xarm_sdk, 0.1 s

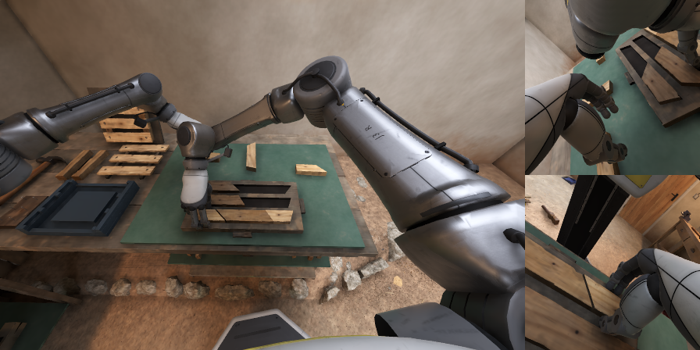R 453 110 51, -2 1 -100, -98 19 3, 43, tips 14 21 134, 26 80 136, 7 80 135, -11 46 60. L 682 139 115, 0 0 -100, 13 99 0, 51, tips 13 -17 134, 25 -84 135, 7 -84 136, -11 -43 71. Base. Head -9 45. Camera 136 -11 523, 69 -11 -71, -16 -99 0
right.set_servo_cartesian([453.3, 109.8, 51.3, 178.6, 0.4, -101.2])
right.set_gripper_position(353)
right.move_thumb(13.7, 20.6, 133.7)
right.move_index(25.9, 79.9, 135.5)
right.move_middle(7.2, 79.9, 135.2)
right.move_ring(-10.8, 46.2, 60.2)
left.set_servo_cartesian([682.5, 138.6, 115.2, 179.9, 0.0, 172.7])
left.set_gripper_position(418)
left.move_thumb(13.1, -17.1, 133.8)
left.move_index(25.3, -84.4, 135.5)
left.move_middle(7.1, -84.2, 135.5)
left.move_ring(-10.7, -43.5, 71.4)
base.move(0.0, 0.0, 0.0)
head.move(-9.2, 45.3)

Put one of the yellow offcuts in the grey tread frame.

right.set_servo_cartesian([454.2, 109.9, 53.4, 178.5, 0.4, -101.2])
right.set_gripper_position(381)
right.move_thumb(12.7, 16.6, 132.7)
right.move_index(25.8, 80.5, 135.5)
right.move_middle(7.3, 79.5, 135.2)
right.move_ring(-10.7, 45.8, 60.5)
left.set_servo_cartesian([683.7, 133.5, 114.1, 179.9, 0.0, 172.7])
left.set_gripper_position(420)
left.move_thumb(12.7, -17.8, 133.8)
left.move_index(26.1, -84.5, 135.5)
left.move_middle(7.0, -84.2, 135.5)
left.move_ring(-10.7, -43.5, 71.5)
base.move(0.1, 0.2, 0.0)
